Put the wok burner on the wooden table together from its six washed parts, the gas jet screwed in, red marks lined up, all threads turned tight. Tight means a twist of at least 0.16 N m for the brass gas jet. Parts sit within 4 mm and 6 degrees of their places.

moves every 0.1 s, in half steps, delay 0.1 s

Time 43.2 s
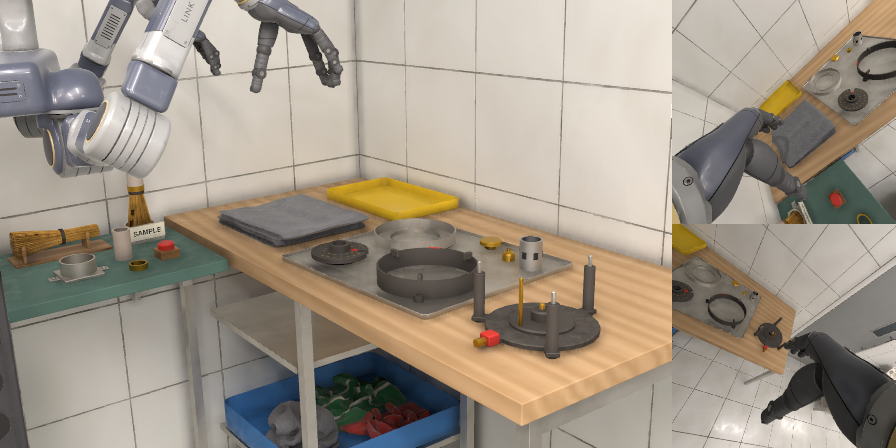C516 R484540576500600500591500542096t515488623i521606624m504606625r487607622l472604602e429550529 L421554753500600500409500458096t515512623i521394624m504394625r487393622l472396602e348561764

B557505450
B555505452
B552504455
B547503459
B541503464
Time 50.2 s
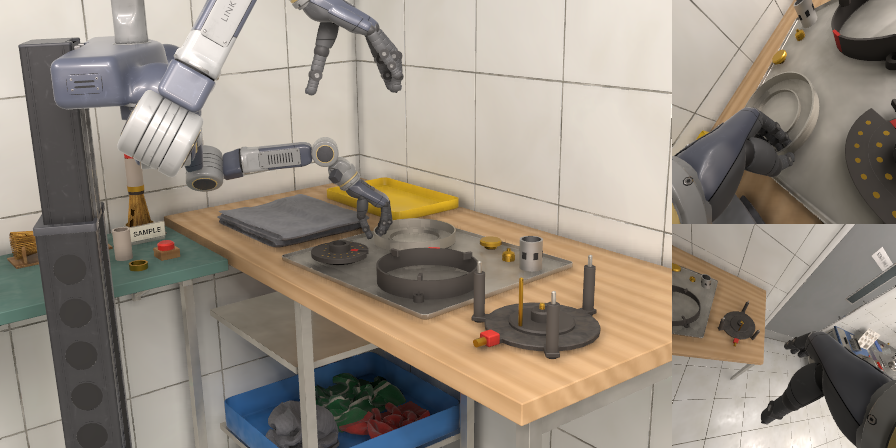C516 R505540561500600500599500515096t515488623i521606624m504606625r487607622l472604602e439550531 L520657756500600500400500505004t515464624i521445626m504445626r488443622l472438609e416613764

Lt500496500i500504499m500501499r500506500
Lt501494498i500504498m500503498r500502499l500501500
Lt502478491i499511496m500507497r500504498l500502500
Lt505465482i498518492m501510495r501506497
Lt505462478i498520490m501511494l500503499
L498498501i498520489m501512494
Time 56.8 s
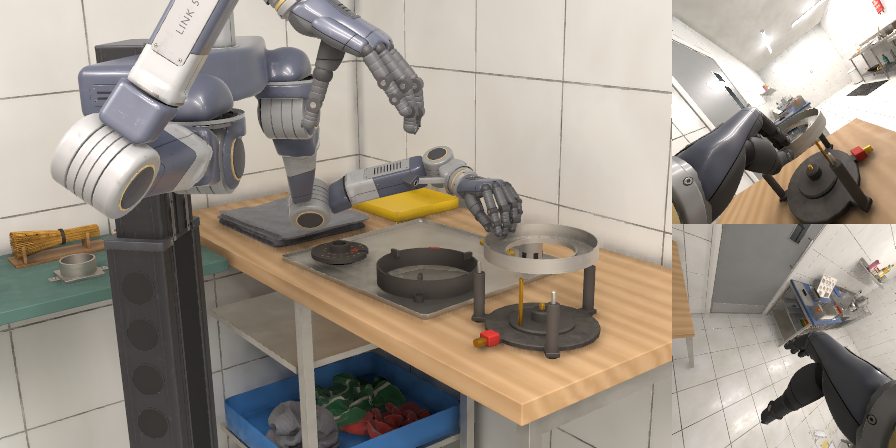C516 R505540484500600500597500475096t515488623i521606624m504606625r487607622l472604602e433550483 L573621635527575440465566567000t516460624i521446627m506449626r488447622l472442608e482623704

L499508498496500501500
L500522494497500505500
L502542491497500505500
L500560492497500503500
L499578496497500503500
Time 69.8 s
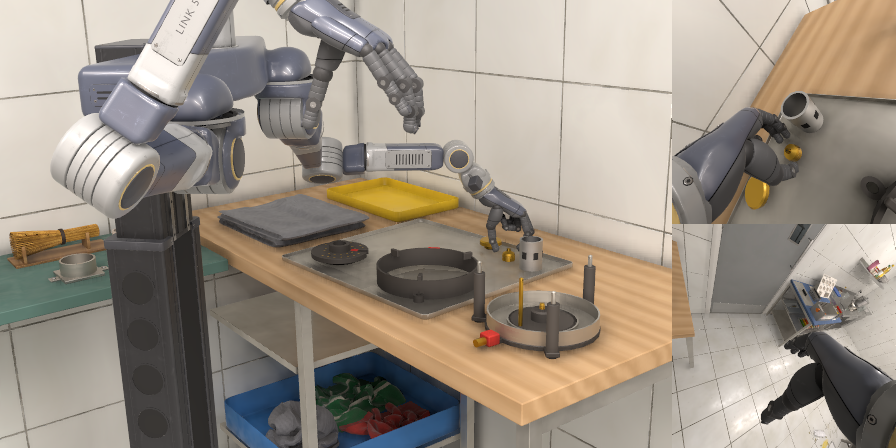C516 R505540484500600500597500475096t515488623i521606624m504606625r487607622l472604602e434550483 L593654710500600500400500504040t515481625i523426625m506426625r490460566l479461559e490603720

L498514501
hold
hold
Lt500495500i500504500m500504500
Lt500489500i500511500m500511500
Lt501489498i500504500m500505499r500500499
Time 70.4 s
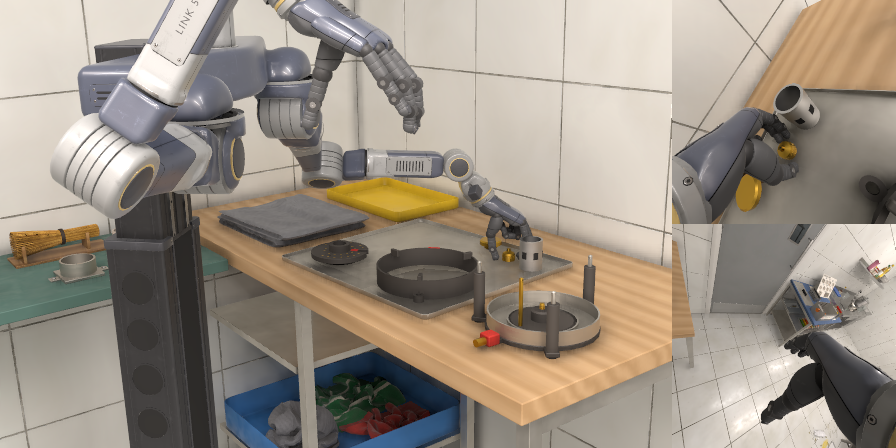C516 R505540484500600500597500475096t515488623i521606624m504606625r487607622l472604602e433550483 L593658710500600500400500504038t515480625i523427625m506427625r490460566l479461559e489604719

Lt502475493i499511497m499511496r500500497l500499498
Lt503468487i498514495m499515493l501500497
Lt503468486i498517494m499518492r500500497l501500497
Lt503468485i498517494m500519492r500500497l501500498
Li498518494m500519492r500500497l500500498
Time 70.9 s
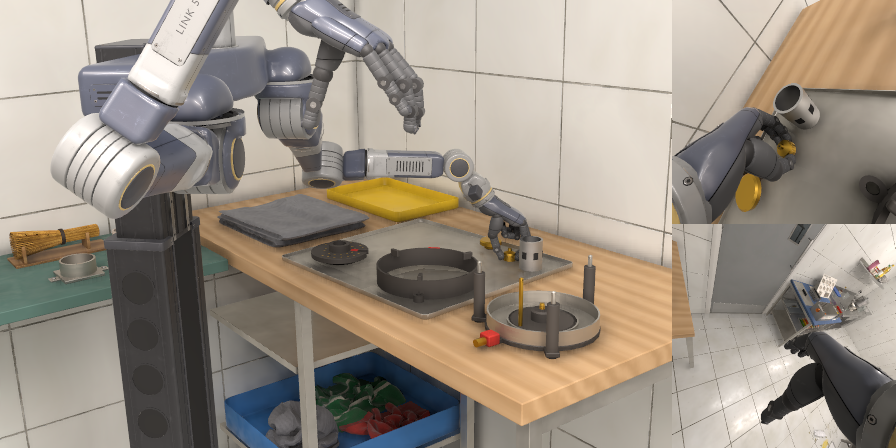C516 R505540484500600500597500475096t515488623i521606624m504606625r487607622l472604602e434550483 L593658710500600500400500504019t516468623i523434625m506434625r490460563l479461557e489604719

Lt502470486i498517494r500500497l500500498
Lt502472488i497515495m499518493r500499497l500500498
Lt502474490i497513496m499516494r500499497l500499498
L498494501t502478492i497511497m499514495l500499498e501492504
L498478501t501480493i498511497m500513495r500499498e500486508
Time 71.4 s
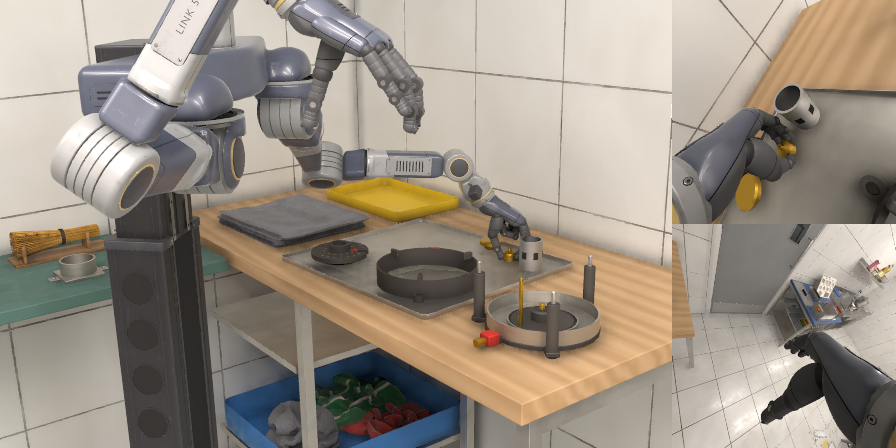C516 R505540484500600500597500475096t515488623i521606624m504606625r487607622l472604602e433550483 L593658710500600500400500504019t516468623i524435624m506434625r490460559l479461553e489604719

L498458501t501481493i499510497m500512495l500499499e501480512
L498434501t501482494i499509498r500499499l500499499e502472516
L498414501m500511496r500499499l500499499e505464519
L498400494500498500500l500499499e510458520
L498398484500494500500r499499499e513456517
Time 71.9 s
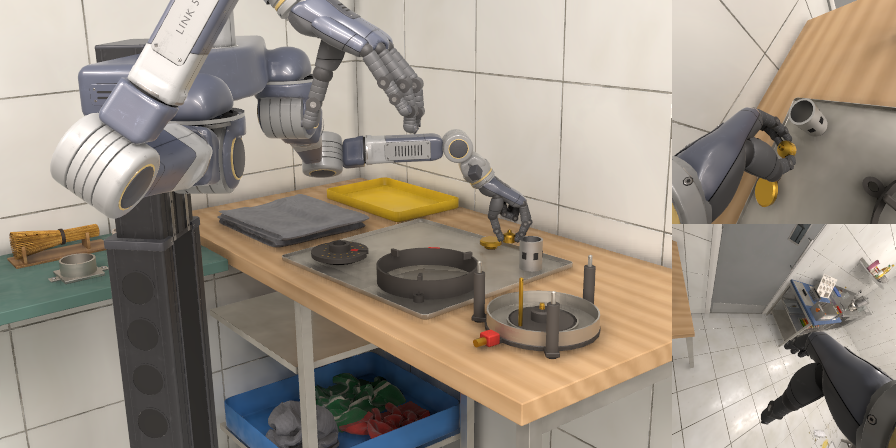C516 R505540484500600500597500475096t515488623i521606624m504606625r487607622l472604602e433550483 L593645710500600500400500504020t515469624i524435625m506434625r490459557l478459551e490598722

L497418461500488500500e518464512
L496444443500482500500e522476504
L496470443498482501500t501483495i499508498r500499500e523486500
L496488455500486500500m500510496
L495498476500492500500
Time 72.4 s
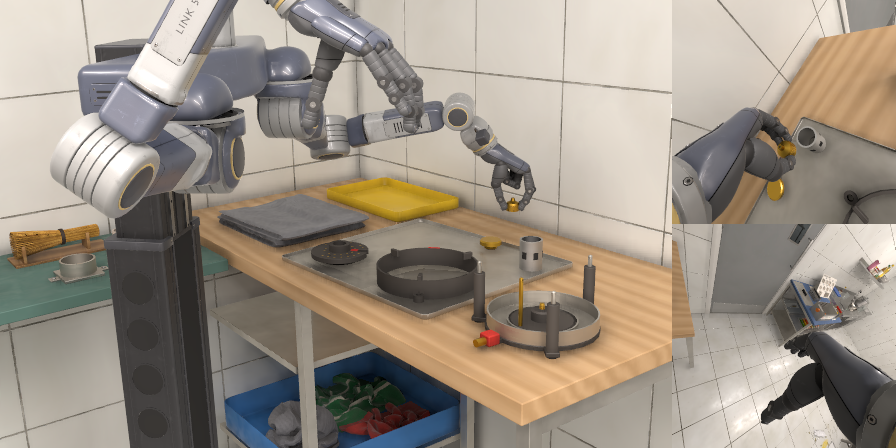C516 R505540484500600500597500475096t515488623i521606624m504606625r487607622l472604602e433550483 L593626699500600500400500492020t515470624i524435625m506434625r490458556l478458551e494590725

Li498507497
hold
hold
hold
Lt501480493i499509498m499511496
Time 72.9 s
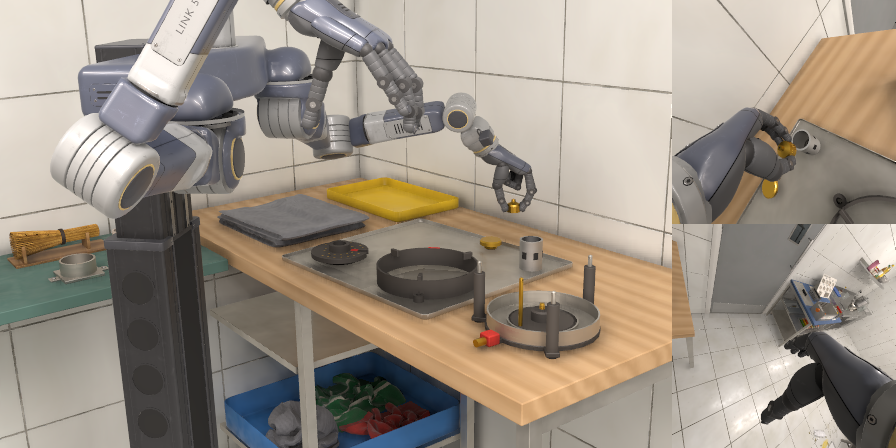C516 R505540484500600500597500475096t515488623i521606624m504606625r487607622l472604602e433550483 L592626696500600500401500489020t515470624i523435624m506434625r490457556l478458551e495590725

Lt501479492
L498500501m500512495
Lt501480493
hold
Lt501481494m499511495
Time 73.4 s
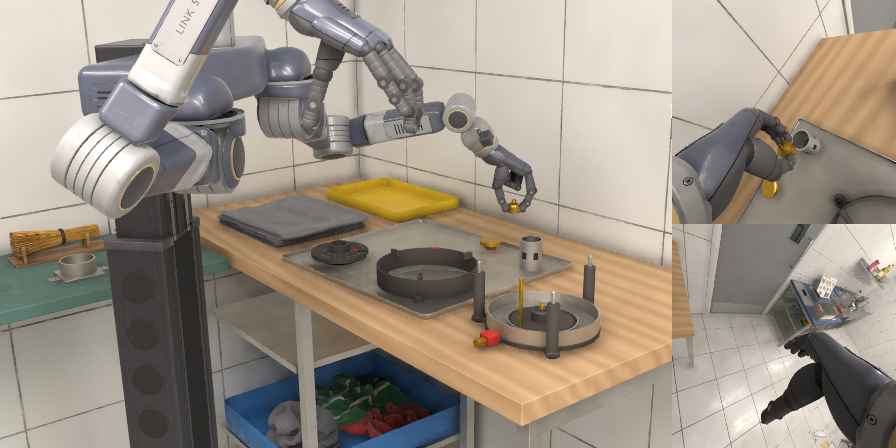C516 R505540484500600500597500475096t515488623i521606624m504606625r487607622l472604602e433550483 L592626696500600500401500489020t515469624i524435625m507434625r490457556l478458551e495590725

hold
L499498488t501482494i498508497
L498498470
L494498450
L493498431t502480493m500510496
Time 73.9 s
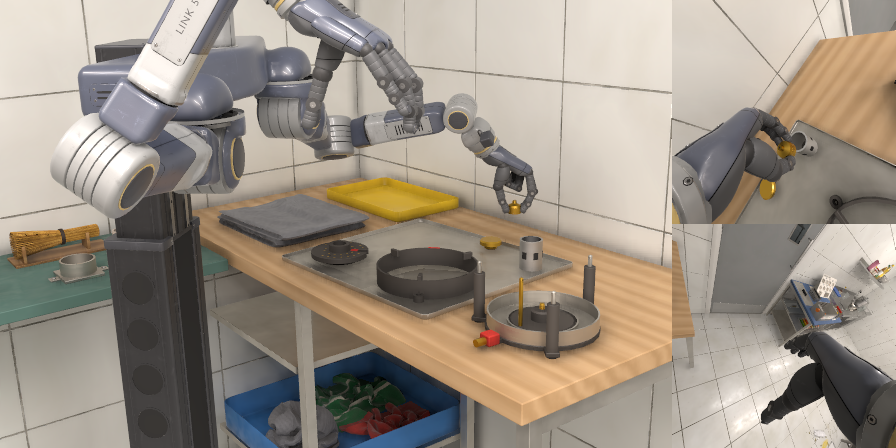C516 R505540484500600500597500475096t515488623i521606624m504606625r487607622l472604602e433550483 L592626693500600500401500489020t515470624i523436625m506435624r490457556l478458551e497590724

L494498414t502479493i499509498m500511496e541500484
L493498404e552496479
L494498398e559498473
L493498396e563500465
L492498398e565500459
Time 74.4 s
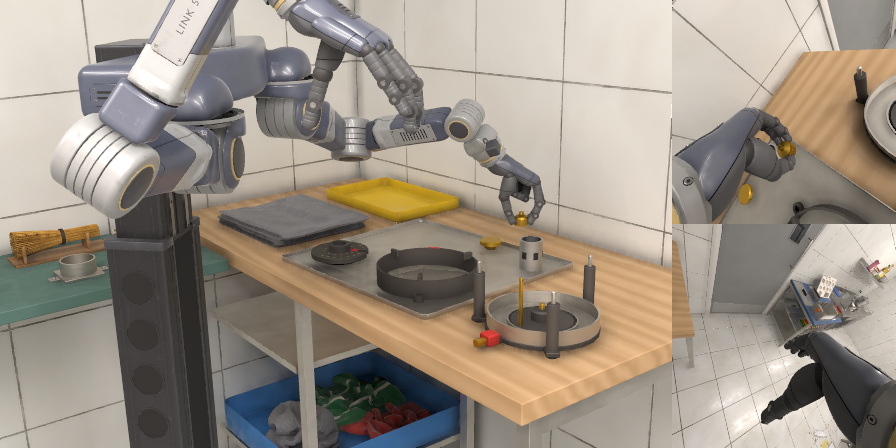C516 R505540484500600500597500475096t515488623i521606624m504606625r487607622l472604602e433550483 L591626669500600500401500489020t515470624i524435625m506434625r490457556l478458551e508591719

L492498398t501481494e566500454
L492498398e568498447
L494496398e568496439
L494498398t501482494i499508497m500510496e566496431
L492498398e560498427
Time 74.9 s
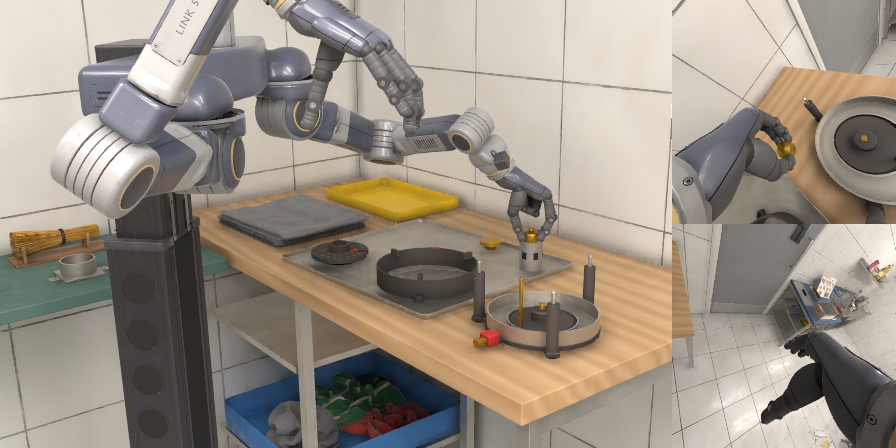C516 R505540484500600500597500475096t515488623i521606624m504606625r487607622l472604602e433550483 L590626641500600500401500489020t515470624i524436625m506434625r490457556l478458551e526591706

L493498409t501483494e552496429
L494498421t501482494e542494436
L495498439t502481494m500511496e531494448
L496498457t502479493i498509497
L497498476
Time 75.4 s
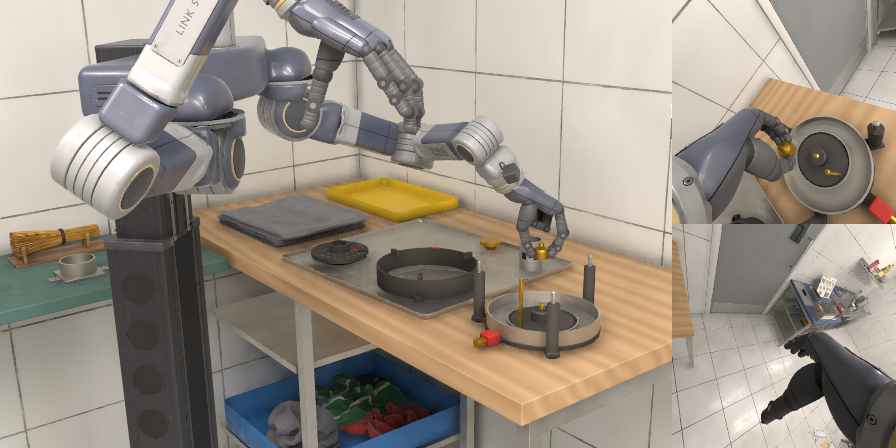C516 R505540484500600500597500475096t515488623i521606624m504606625r487607622l472604602e433550483 L589626617500600500401500489020t515470624i524436624m506434625r490457556l478458551e539589688

L498498492
hold
hold
hold
hold
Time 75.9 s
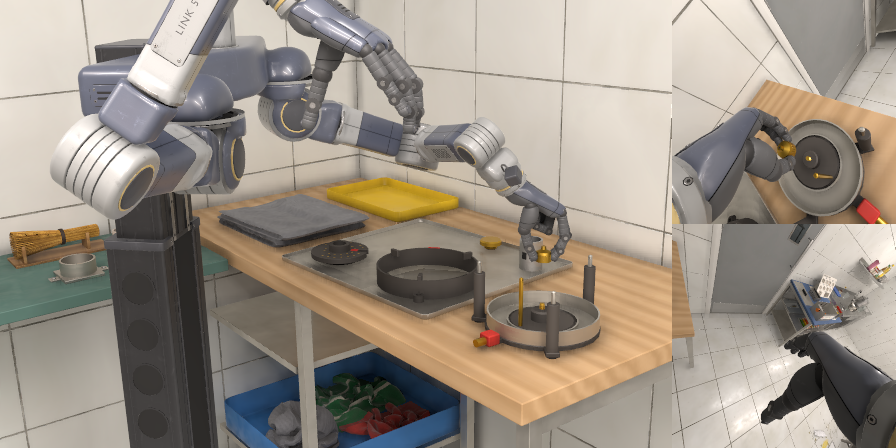C516 R505540484500600500597500475096t515488623i521606624m504606625r487607622l472604602e433550483 L589626613500600500401500489020t515470624i523436624m506434625r490457556l478458551e541589685

L497498503
L497498505
hold
hold
hold
L499514502
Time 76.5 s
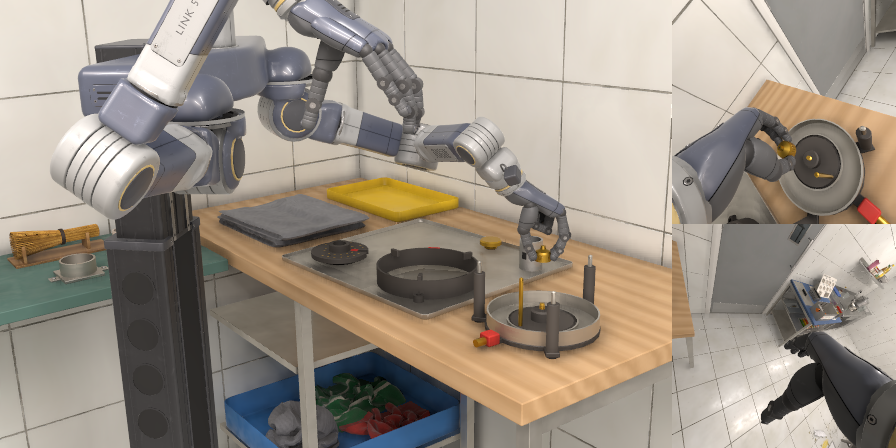C516 R505540484500600500597500475096t515488623i521606624m504606625r487607622l472604602e433550483 L589626614500600500401500489020t515470624i523436624m506434625r490457556l478458551e540589686

L501532504
L501548504
L499554504e488522503
L497556503e488520503
L499550502e489520499
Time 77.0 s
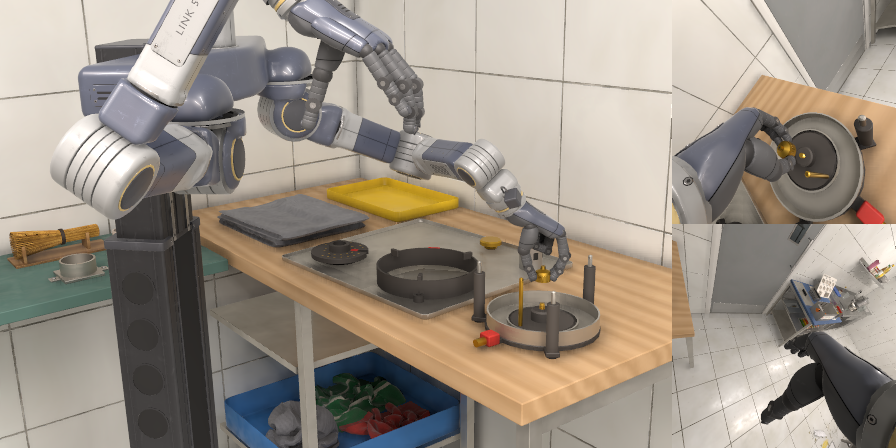C516 R505540484500600500597500475096t515488623i521606624m504606625r487607622l472604602e433550483 L589637614500600500401500489020t515470624i523436624m506434625r490457556l478458551e538594686

L499538502e493516498
L499524502
L499510502
hold
hold
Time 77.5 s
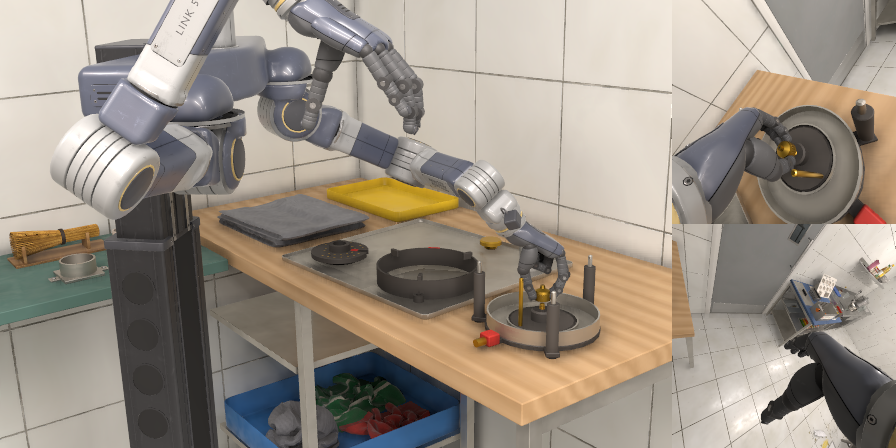C516 R505540484500600500597500475096t515488623i521606624m504606625r487607622l472604602e433550483 L589645614500600500401500489020t515470624i523436624m506434625r490457556l478458551e536598686

hold
L498506499
L496512499
L496516499
L498514501
L498510501
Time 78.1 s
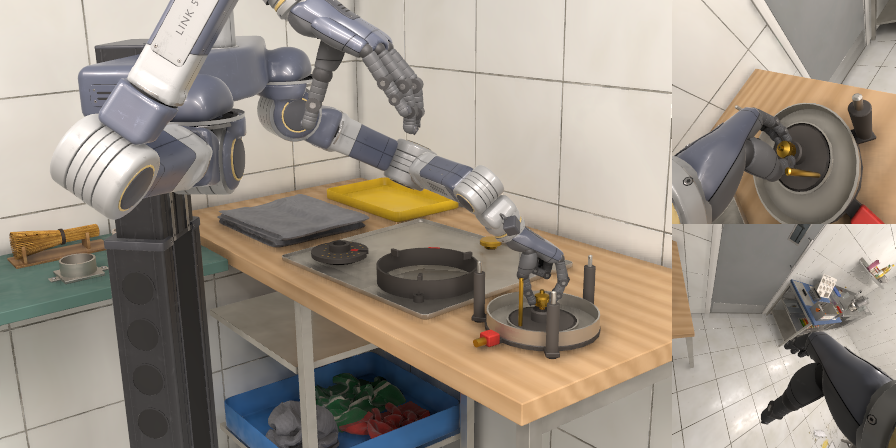C516 R505540484500600500597500475096t515488623i521606624m504606625r487607622l472604602e433550483 L589647614500600500401500489020t515470624i523436624m506434625r490457556l478458551e536599686

Li498510497m500512495
hold
hold
L496500501500520500500
L494500502500542500500
L494502502501570502500e482476555
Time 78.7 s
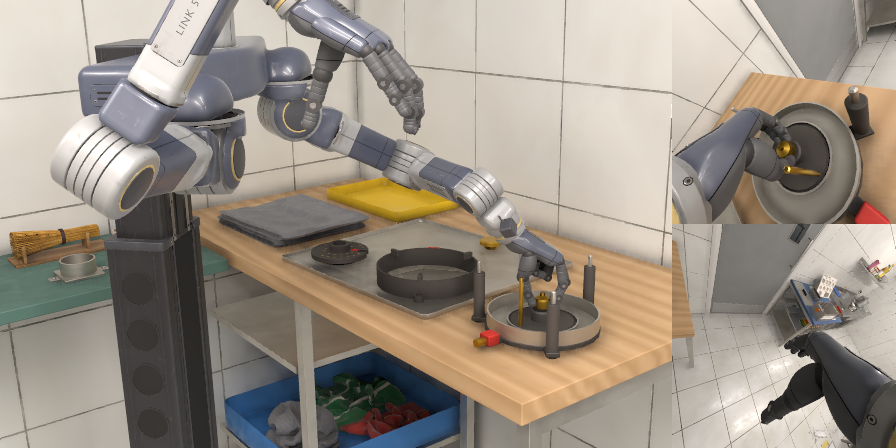C516 R505540484500600500597500475096t515488623i521606624m504606625r487607622l472604602e433550483 L589648614501600500400501499020t515469624i523435625m505434625r490457556l478458551e535599687

L495502504499590502500
L495502504498590501500e488458551
L495502504500580500500
L495500504500574500500t501479493i499511497m501513495
L497502503498572501500e508470506
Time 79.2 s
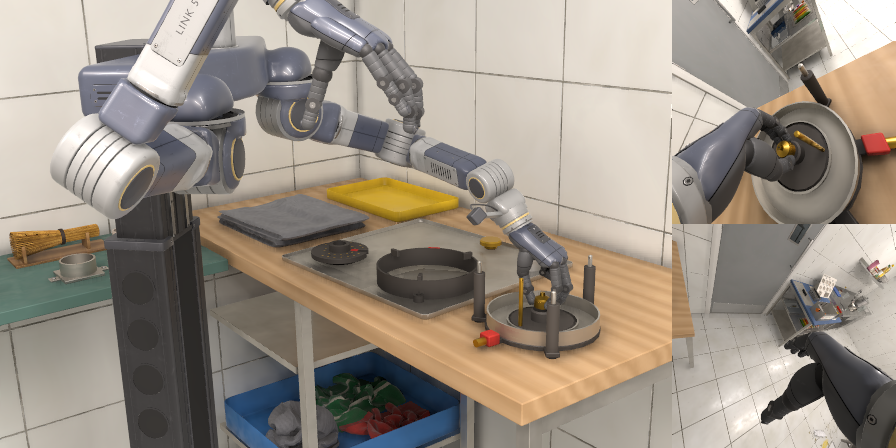C516 R505540484500600500597500475096t515488623i521606624m504606625r487607622l472604602e433550483 L589648614500600501426500568020t515469624i523435625m505434625r490457556l478458551e532590700

L497502503498570501500
L497500505500570500500t502479493
L497500503501576502500
L499500502501582502500t502480493i498509497m499512495
L499500502500590500500e539502433
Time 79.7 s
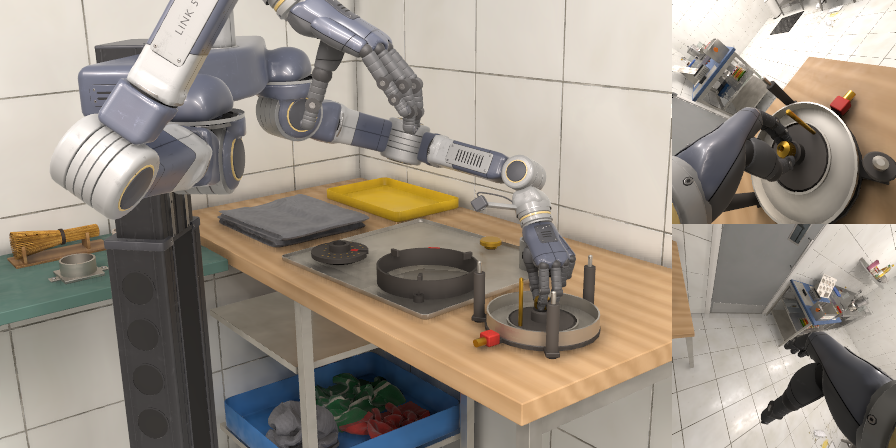C516 R505540484500600500597500475096t515488623i521606624m504606625r487607622l472604602e433550483 L589648615500600501486499599020t514470624i523436625m507434625r490457556l478458551e534589697

L499500502500596500500t502481493
L499500502498572501500
L498498501498532501500t503480493
Lt503478492i499509497
L497498503t503477492m500512496
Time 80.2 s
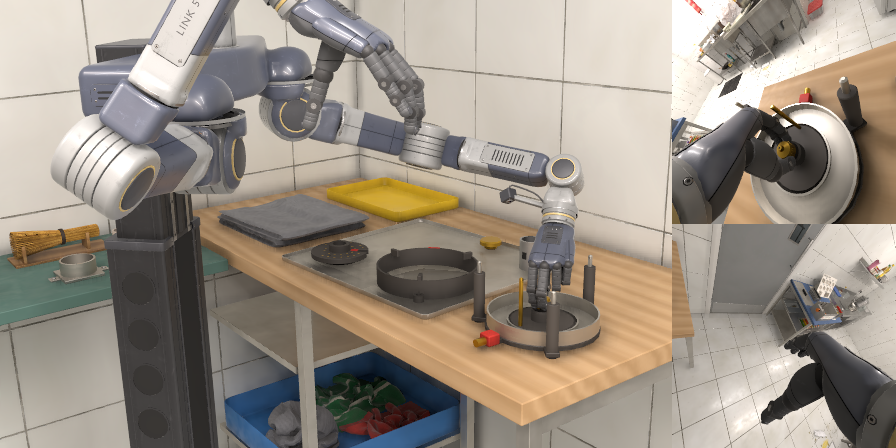C516 R505540484500600500597500475096t515488623i521606624m504606625r487607622l472604602e433550483 L589648615500600500542501591020t515470624i523436624m506435624r490457556l478458551e542588682

L497500503t502479493m500511496
L498498501500496500500t501491498i499504499m500505498
L499498496500488500500t500501500i500499500m500500499e500494506
L499498498502458499500t500502500i500498500m500498500
L500498500502420499500t500502499i500497500m500496500
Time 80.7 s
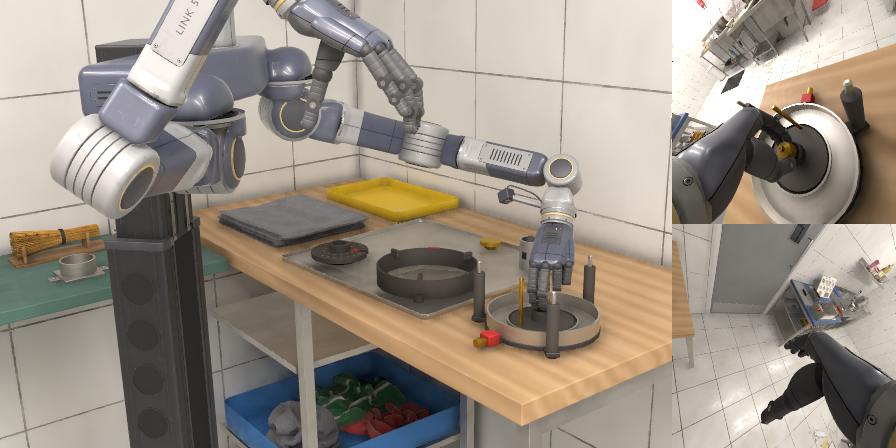C516 R505540484500600500597500475096t515488623i521606624m504606625r487607622l472604602e433550483 L589648614500600500535500594023t515473624i523435624m506435624r490457556l478458551e542588683

L498498501499406498500m500497500e459506574
L496498501498414499500m500499500
L499498502498422501500i500501500m500501500e481476543
L498500501500426500500t501501500i500500501m500501500r500501502l500501501e489478528
L498500501500428500500t501501501m500500501r500502503l501502503e485514513
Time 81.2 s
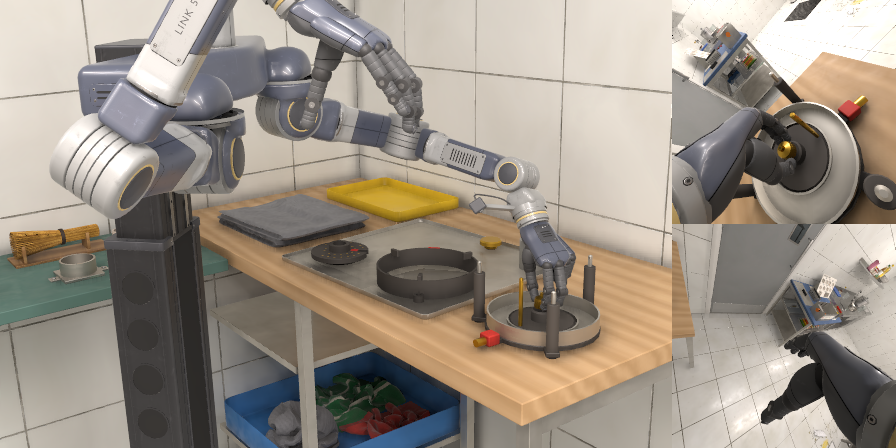C516 R505540484500600500597500475096t515488623i521606624m504606625r487607622l472604602e433550483 L589648615500600501458499591027t514474623i523433625m506432624r490457556l478458551e534586699

L498498499498428501500t500501501i500499500e479554498
L498498501498422501500t500501501i500499500r500502503l501501503e473588477
L501498502500414500500i500498500m500499500r500502503l500501503e477590457
L501498504502406499500r500500502l500500503
L501500504502398499500r500500502
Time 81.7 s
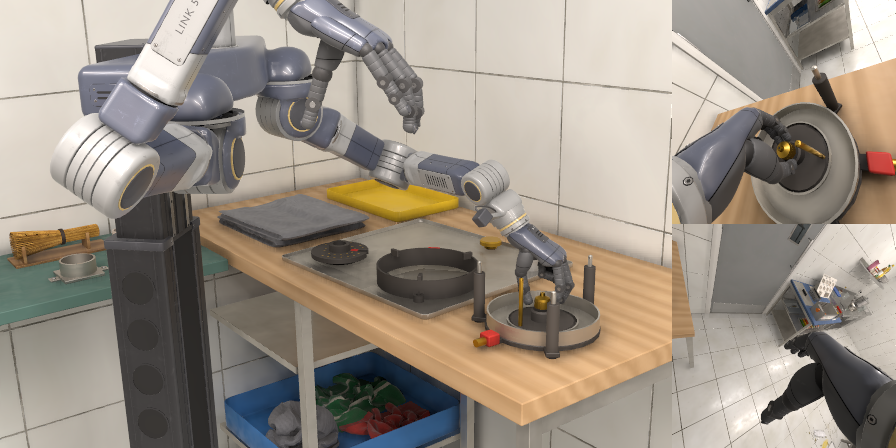C516 R505540484500600500597500475096t515488623i521606624m504606625r487607622l472604602e433550483 L589648614499600499408500539029t515476624i523432625m506431625r490460561l478461555e528601696

L501500502501412498500r500500502l501500502e524522433
L499500502502452499500r500500502
Lr500500502l500500502
L499500504r500500502l500500502
Li501499500r500500502
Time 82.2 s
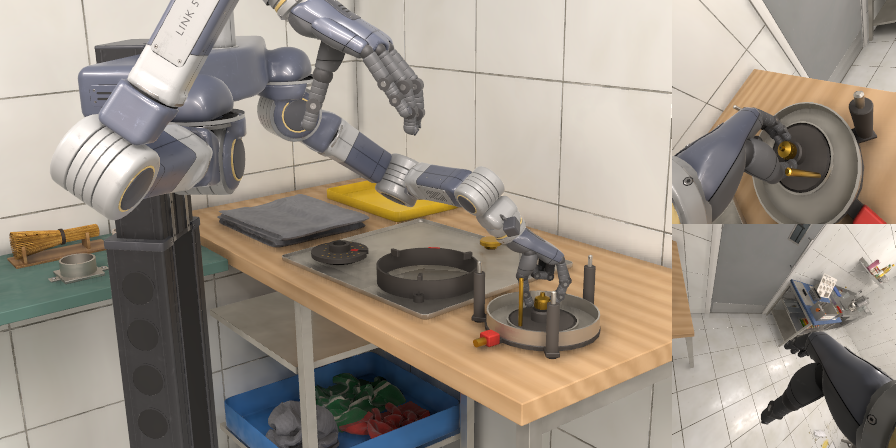C516 R505540484500600500597500475096t515488623i521606624m504606625r487607622l472604602e433550483 L589648614500600500400500490030t515476624i523431625m506431625r490460564l478461558e531607684

L498500501500504500500t500495500i501504500m500505500r500500502
L498500501500508500500
L499500502500530500500t500495500i500505500m500505500
L499500502500570500500t500497499i499501499m500501499e482482553
L497500503500594500500t501486496i499505498m500506497r500499498l501500498
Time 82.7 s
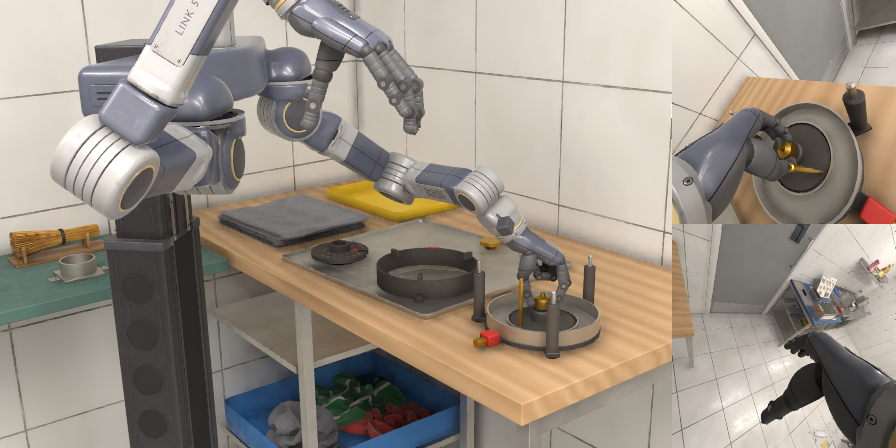C516 R505540484500600500597500475096t515488623i521606624m504606625r487607622l472604602e433550483 L589648614500600500400500508023t515472625i524435625m506434626r490460566l478461559e530606687

L497500503500594500500t502477492i498509497m500510496r500500497
L499500502498588501500t502472489i498513496m500514494l501500497
L500498500498584501500i498514496m500515494r500500497
L500498500500580500500r500500497l501500498e519462507
L500498500500578500500r500500497l500500498
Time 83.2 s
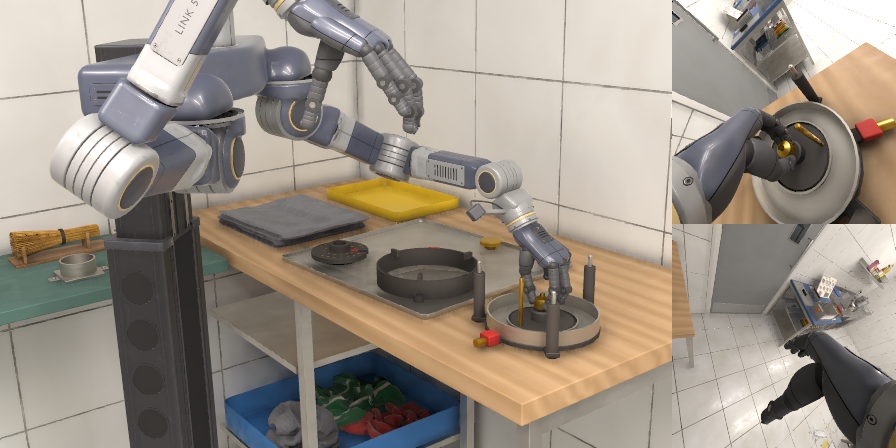C516 R505540484500600500597500475096t515488623i521606624m504606625r487607622l472604602e433550483 L589648614500600501440499580019t516470624i524436625m507435625r490460562l479461556e528597699

L498498501498582501500t501475490i498511496m499513495r500500497l500500498
L498498501498586501500t501477492i498510497m499512496l500500498e533494455
L498498501498594501500t500479492i498509497m499511496r500499497l500499498
L498498499500602500500t500480493m500510496l500499498
L498496499498580501500t499481494i499508498
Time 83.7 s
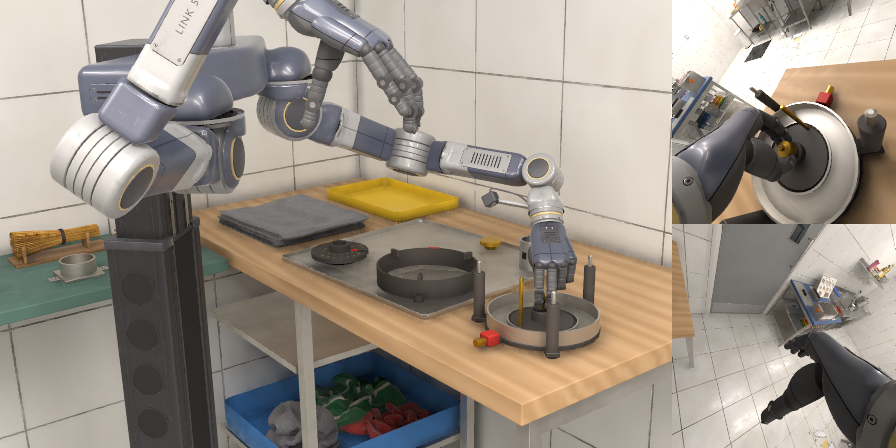C516 R505540484500600500597500475096t515488623i521606624m504606625r487607622l472604602e433550483 L589648615500600500517500599020t516470624i523436625m506435625r490460558l479460553e536593690

L497496497498538501500t499482494m500509497r500499499l500499499
Ll500499499
Li499507498m500508497r499499499
Lt498483495m500507497
L496498499500498500500t499492498i499503499m500504499
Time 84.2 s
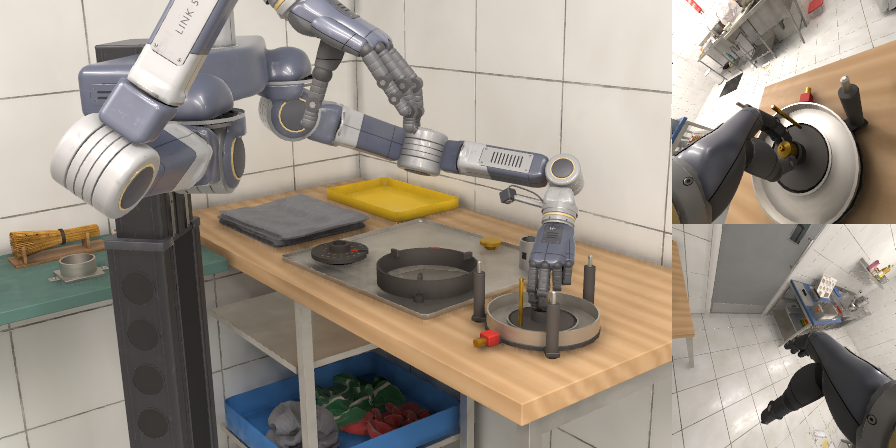C516 R505540484500600500597500475096t515488623i521606624m504606625r487607622l472604602e433550483 L589648615500600499542500591020t516470624i524436625m506435625r490459557l478459551e542591681

L496498499502492499500t500501500i499500500m499500500r501500500e500496506
L498498499502462501500t500501500i500498500m500498500e485504534
L498500501500422500500t500502500i500497500m500497500
L496500501500406500500t500502500i500496500m500496500e454518573
L494498502500412500500
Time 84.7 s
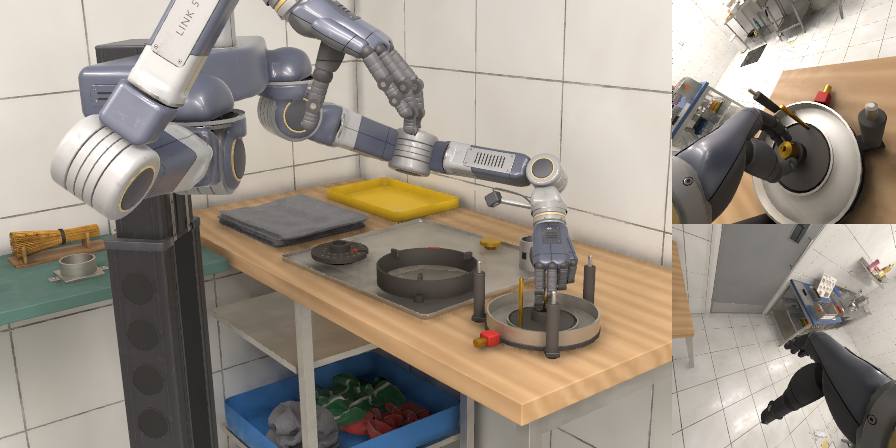C516 R505540484500600500597500475096t515488623i521606624m504606625r487607622l472604602e433550483 L589649614500600500503499600026t516474624i524433625m506433625r491458557l478459551e537593689

L497498503500418500500i500499500
L496500501498418501500r500501502l500501501e471522523
L498500499498418501500i500499500m501499500r499501506l500502505e464560498
L499500498500416500500t499501500i500499500e466578474
L501498502500412500500l500501503
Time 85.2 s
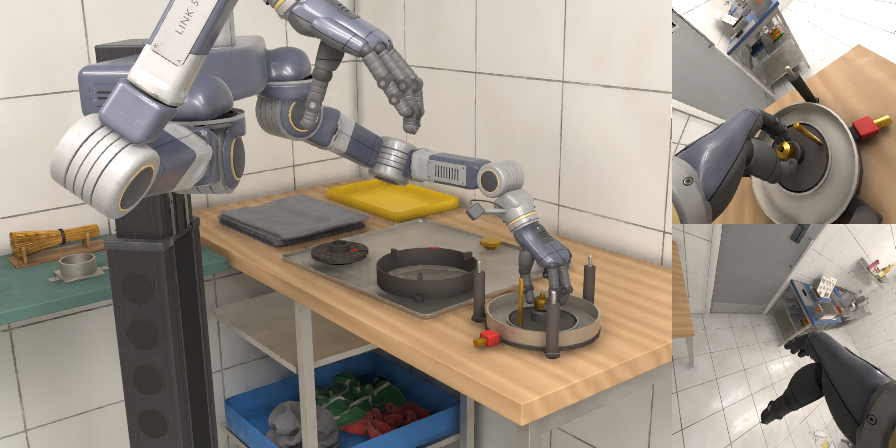C516 R505540484500600500597500475096t515488623i521606624m504606625r487607622l472604602e433550483 L589648614500600500432500573030t516475624i524431625m506431625r490460560l478460554e528599698

L499498502500408500500r500500502l501500502
L499500502502402499500r500500502
L501500502502400499500r500500502l501500502e523524427
L499500502502432499500r500500502l500500502
L499500502502472499500r500500502
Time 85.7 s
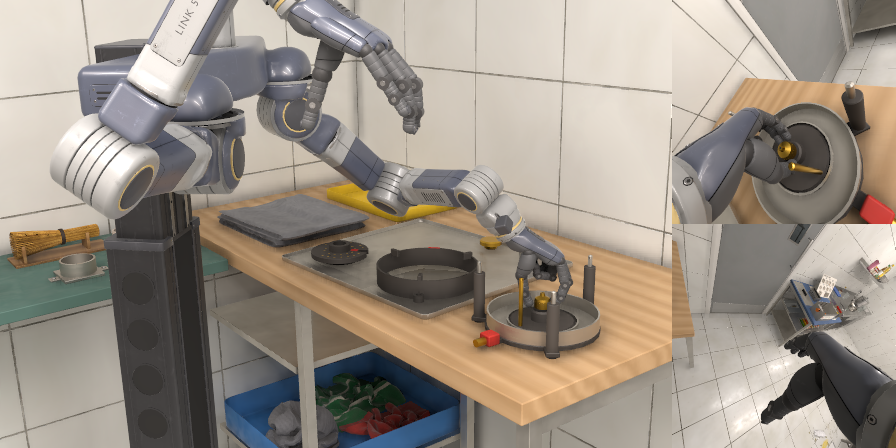C516 R505540484500600500597500475096t515488623i521606624m504606625r487607622l472604602e433550483 L589648614500600499400500496031t515476624i524431625m506430625r490460564l479461558e527611685

Ll500500502
hold
hold
hold
L499500502500506500500t500495500i500504500m500505500
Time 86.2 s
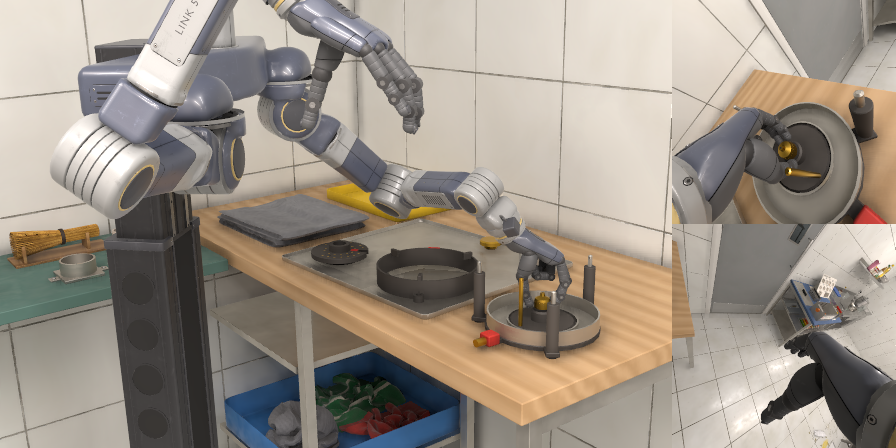C516 R505540484500600500597500475096t515488623i521606624m504606625r487607622l472604602e433550483 L589648614501600500400500490031t515476624i524431625m506430625r490460566l479461560e528612682

L499500502500518500500
L499500502501554502500t500495500i500504500m500505500e487488543
L499500502501588502500t500499500m500501500
L497498503500598500500t500489497i499504499m500506498r500500499l500500499e488468562
L497500503498594501500t502477492i498510497m499511495r500500497l501500497
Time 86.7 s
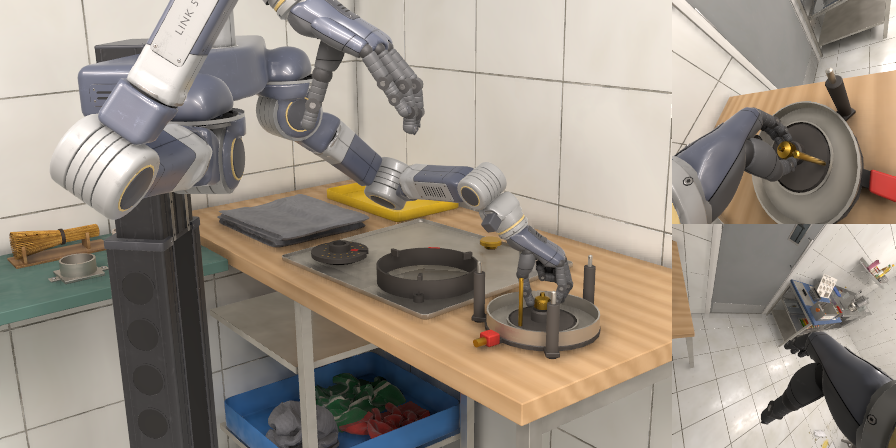C516 R505540484500600500597500475096t515488623i521606624m504606625r487607622l472604602e433550483 L589648614499600501407499537024t516472625i524434625m506434626r490460566l479461560e526609690

L498498501498590501500t502473490i498513496m499514494
L498498501498586501500t501476491r500500497
L501498502498584499500r500500497l501500497
L500498500498588499500
L500496500500590500500t500478493i499511497m500512496r500500497
